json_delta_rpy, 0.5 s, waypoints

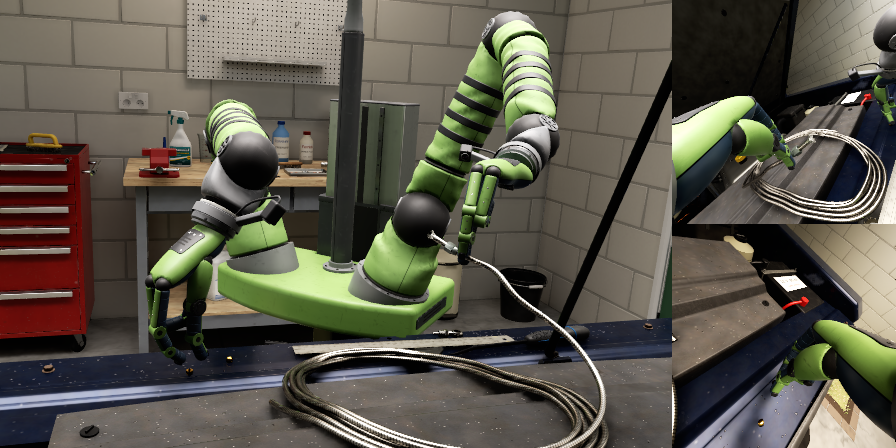R 744 207 32, -2 6 -100, 94 -34 -4, 1, tips 17 28 146, 15 56 144, 6 32 79. L 545 482 166, 54 -8 -84, -84 -9 -54, 0, tips 14 -33 146, 14 -50 144, 7 -37 66. Camera 1301 707 368, -86 -47 -22, -49 87 5

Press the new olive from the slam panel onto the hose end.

{"right": {"position": {"x": 0.1, "y": -0.1, "z": -17.3}, "grip": 0.02, "thumb": {"thumb_x": -1.3, "thumb_y": -2.7, "thumb_z": -0.8}, "index": {"index_x": -0.5, "index_y": -0.2, "index_z": -0.1}, "middle": {"middle_x": 0.5, "middle_y": 1.7, "middle_z": 1.9}}, "left": {"position": {"x": -0.2, "y": 0.0, "z": 0.1}, "rotation": {"roll": 0.0, "pitch": 0.1, "yaw": 0.0}, "thumb": {"thumb_x": 3.0, "thumb_y": -34.6, "thumb_z": -6.1}, "index": {"index_x": 5.9, "index_y": 29.2, "index_z": -16.1}, "middle": {"middle_x": 0.5, "middle_y": -0.2, "middle_z": -0.4}}}
